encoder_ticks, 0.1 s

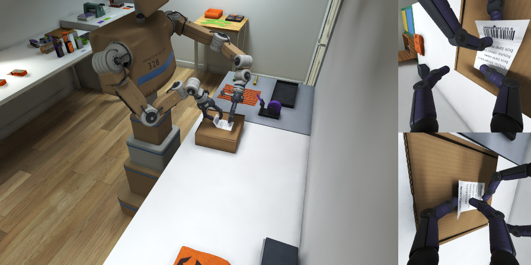R joints 21 -7 -57 100 51 -87 -1, 405 10 116, 47 26 -84, 86 7 50, 18, tips 0 -18 146, 0 16 147. L joints 74 9 -83 51 -55 20 54, 481 -4 137, -2 -69 -72, -24 70 -67, 60, tips 0 38 146, 0 -38 147. Torso joints 553. Base. Camera 731 -1049 947, -29 71 -64, 93 38 0
2282,1973,1401,3188,2633,1063,2040,18,0,-18,146,0,16,147,2886,2154,1099,2626,1422,2270,2661,60,0,38,146,0,-38,147,553,0,0,2048

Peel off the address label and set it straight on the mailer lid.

2282,1972,1402,3188,2632,1063,2039,18,0,-19,146,0,16,147,2884,2159,1102,2636,1421,2265,2664,60,0,38,146,0,-38,147,553,0,0,2048
